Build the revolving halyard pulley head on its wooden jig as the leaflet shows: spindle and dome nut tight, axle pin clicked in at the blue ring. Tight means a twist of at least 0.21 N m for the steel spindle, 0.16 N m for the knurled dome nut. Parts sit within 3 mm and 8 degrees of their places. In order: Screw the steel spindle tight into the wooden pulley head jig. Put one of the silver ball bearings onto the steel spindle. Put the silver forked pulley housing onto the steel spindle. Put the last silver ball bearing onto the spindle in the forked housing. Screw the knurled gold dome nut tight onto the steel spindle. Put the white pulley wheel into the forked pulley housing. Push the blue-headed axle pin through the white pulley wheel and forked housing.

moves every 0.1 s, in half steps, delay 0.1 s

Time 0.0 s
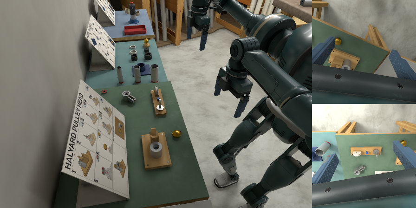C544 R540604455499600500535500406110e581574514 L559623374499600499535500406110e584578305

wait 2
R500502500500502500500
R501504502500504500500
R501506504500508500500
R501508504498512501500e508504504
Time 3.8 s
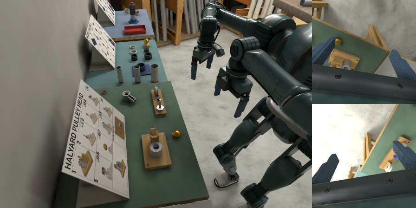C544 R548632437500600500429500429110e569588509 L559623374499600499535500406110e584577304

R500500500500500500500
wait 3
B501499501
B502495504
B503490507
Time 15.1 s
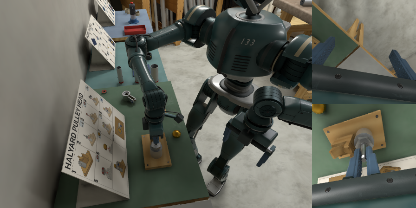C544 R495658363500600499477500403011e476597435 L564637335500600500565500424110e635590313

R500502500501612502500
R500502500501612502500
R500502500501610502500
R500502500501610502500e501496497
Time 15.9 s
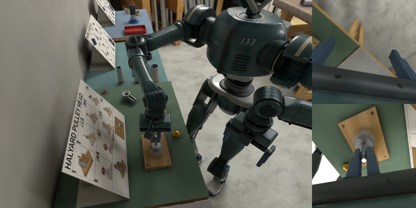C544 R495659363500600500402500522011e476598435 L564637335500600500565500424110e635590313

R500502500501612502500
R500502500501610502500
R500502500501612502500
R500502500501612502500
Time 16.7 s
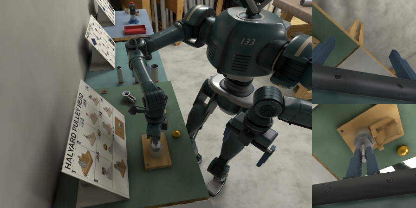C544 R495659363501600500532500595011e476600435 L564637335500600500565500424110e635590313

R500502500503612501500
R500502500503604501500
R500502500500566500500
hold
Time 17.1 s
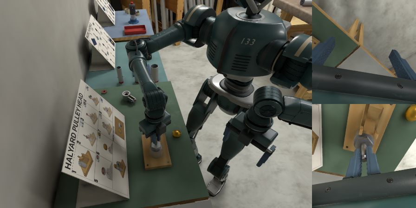C544 R495659363500600499586500551011e476601435 L564637335500600500565500424110e635590313

R500502500502504499500
hold
hold
R500500500500500500500
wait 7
R500498500500500500515
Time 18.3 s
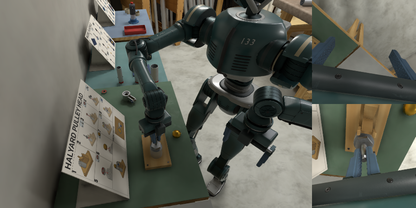C544 R495659363500600499586500551011e476601435 L564637335500600500565500424110e635590313

R500500500500500500509
hold
hold
hold
R500500500502470499500
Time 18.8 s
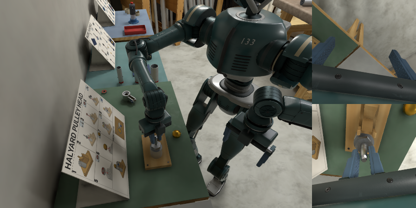C544 R495659363500600499586500551020e476601435 L564637335500600500565500424110e635590313

R502502499502424499500
R502502499500398500500
R500500500499390498500
R498500501499388498500
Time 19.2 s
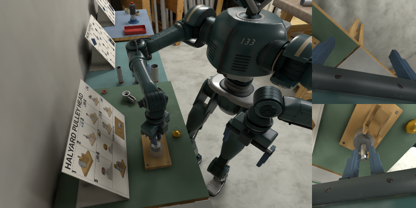C544 R495659362500600500545500589020e476601435 L564637335500600500565500424110e635590313

R498500501500388500500
R500500500500388500500
R500500500500388500500
R500500500499390498500
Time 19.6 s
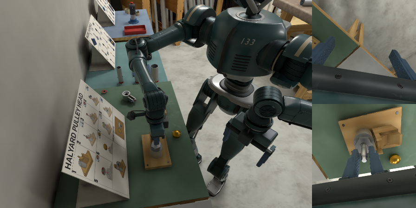C544 R495659363500600501454499589020e476599435 L564637335500600500565500424110e635590313

R500500500499390498500
R499500498500388500500
R499500498500388500500
R500500500499390498500
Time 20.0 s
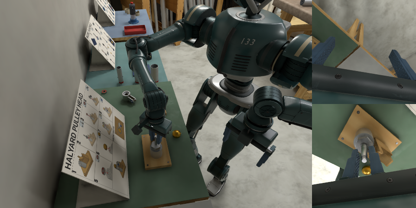C544 R495659362499600500407499536020e476599435 L564637335500600500565500424110e635590313

R501500502499388498500
R500500500500388500500
R500500500500390500500
R500500500500390500500
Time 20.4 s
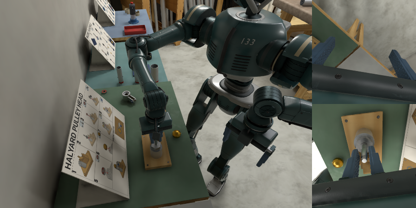C544 R495659362499600500416499446020e476598435 L564637335500600500565500424110e635590313

R500498500499388498500
R500498500501388497500
R500500500500390500500
R500500500500388500500
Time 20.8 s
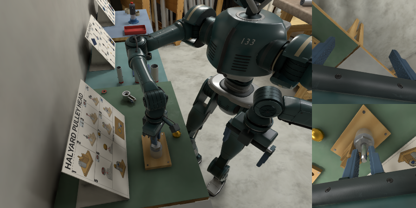C544 R495659363500600500473500404020e476597435 L564637335500600500565500424110e635590313

R500500500500388500500
R500500500501390497500
R500500500501390497500
R500500500500388500500
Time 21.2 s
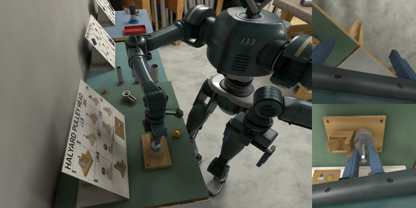C544 R495659362501600500553500415020e476597435 L564637335500600500565500424110e635590313

R500500500500388500500
R500500500500390500500
R500500500499390498500
R500500500499418498500
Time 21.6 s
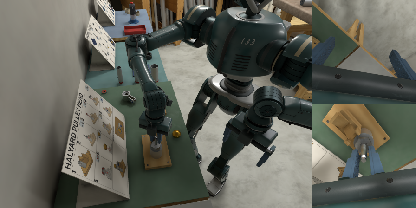C544 R495659362500600500598500483020e476596435 L564637335500600500565500424110e635590313

R500500500500462500500
R500500500
R500500500500498500480
R500500500500500500500
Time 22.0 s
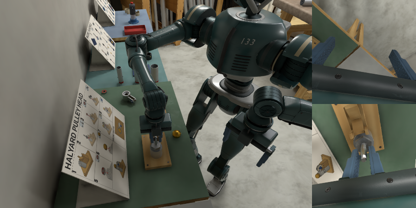C544 R495659362500600500599500510018e476596435 L564637335500600500565500424110e635590313

hold
hold
hold
R500500500500530500500
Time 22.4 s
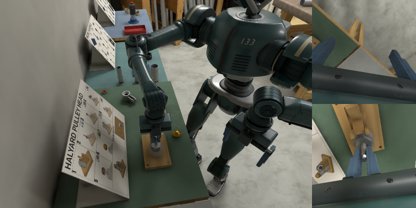C544 R495659362500600500599500510011e476596435 L564637335500600500565500424110e635590313

R500500500500574500500
R500500500500602500500
R500500500501610502500
R500500500501612502500
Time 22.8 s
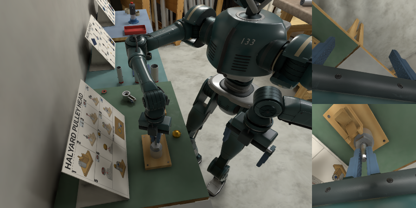C544 R495659362500600499589499455011e476597435 L564637335500600500565500424110e635590313

R502500499500612500500
R502500499500612500500
R502500499501612502500e501496497
R502500499501610502500
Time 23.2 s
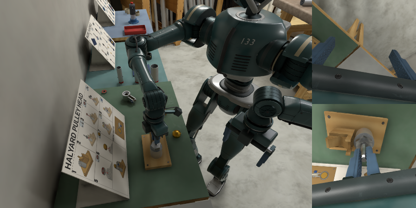C544 R495659363500600500526499404011e476597435 L564637335500600500565500424110e635590313

R502500499501610502500
R502500499501612502500
R502500499501612502500
R502500499501612502500
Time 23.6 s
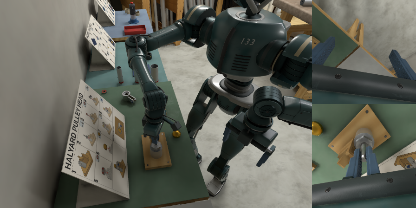C544 R495659363500600500437500422011e476598435 L564637335500600500565500424110e635590313

R501500497501610502500
R501500497501610502500
R501500497500612500500
R501500497498612501500
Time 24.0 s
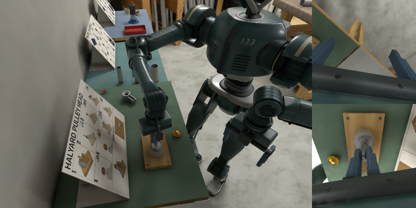C544 R495659363500600500400500493011e476598435 L564637335500600500565500424110e635590313

R499500498499612503500
R499500498501612502500
R499500498501612502500
R499500498501612502500
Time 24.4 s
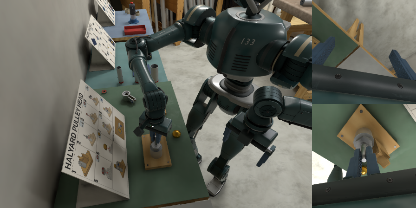C544 R495659363500600500428500570011e476600435 L564637335500600500565500424110e635590313

R499500498501612502500
R499500498501610502500
R500500500501610502500e501494496
R500500500501612504500
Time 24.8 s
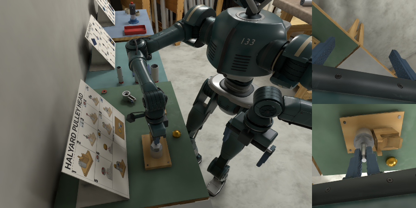C544 R495659363501600500503500600011e476600435 L564637335500600500565500424110e635590313

R500500500503612501500
R500500500503612501500
R500498500503610501500
R500498500502582499500
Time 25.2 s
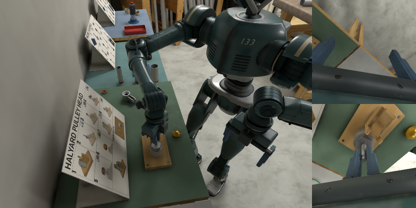C544 R495659362500600500569500572011e476601435 L564637335500600500565500424110e635590313

R500498500500538500500
hold
hold
hold
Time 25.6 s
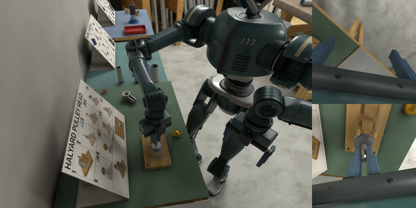C544 R495659362500600500586500551011e476601435 L564637335500600500565500424110e635590313

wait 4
R500496500502500499515
R500496500502500499509
hold
R500502500
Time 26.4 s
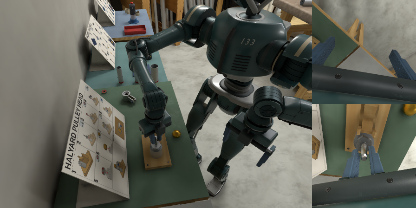C544 R495659362501600500586499551020e476601435 L564637335500600500565500424110e635590313

R500502500500490500500
R500502500500450500500
R500500500500410500500
R500500500499392498500
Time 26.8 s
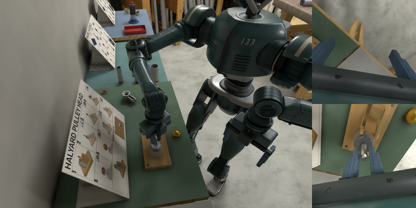C544 R495659362500600500555500584020e476600435 L564637335500600500565500424110e635590313

R500500500499388498500
R500500500500388500500
R501500502500390500500
R500500500499390498500
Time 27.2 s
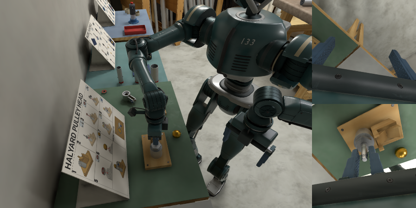C544 R495659362500600501484499599020e476599435 L564637335500600500565500424110e635590313

R498500501499390498500
R500500500500388500500
R500500500500388500500
R500500500499388498500
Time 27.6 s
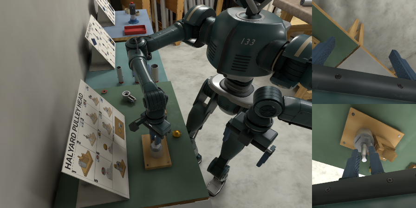C544 R495659362500600500416499555020e476599435 L564637335500600500565500424110e635590313

R500500500499390498500
R500500500500390500500
R500500500500388500500
R500500500500388500500
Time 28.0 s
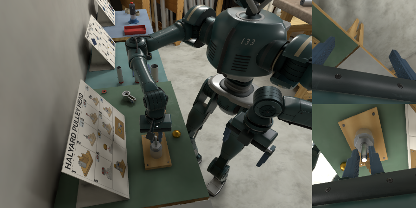C544 R495659362499600500406499465020e476598435 L564637335500600500565500424110e635590313

R500500500499390498500
R500500500499388498500
R500500500500388500500
R500500500500390500500
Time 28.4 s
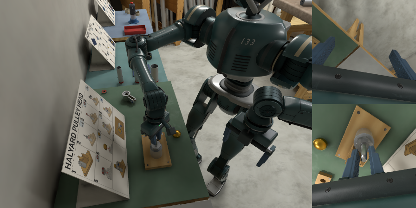C544 R495659363499600499463499407020e476597435 L564637335500600500565500424110e635590313

R499498498502388499500
R500500500502388499500
R502500499499390498500
R500500500499390498500
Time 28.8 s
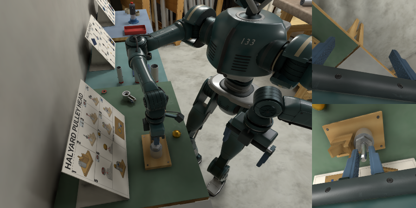C544 R495659362500600499544499410020e476597435 L564637335500600500565500424110e635590313

R498500501500388500500
R500500500500388500500
R500500500502388499500
R500500500502390499500
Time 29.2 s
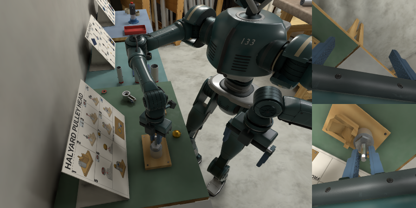C544 R495659362500600500593500463020e476596435 L564637335500600500565500424110e635590313

R500500500499400498500
R500500500499440498500
R500500500500480500500
hold
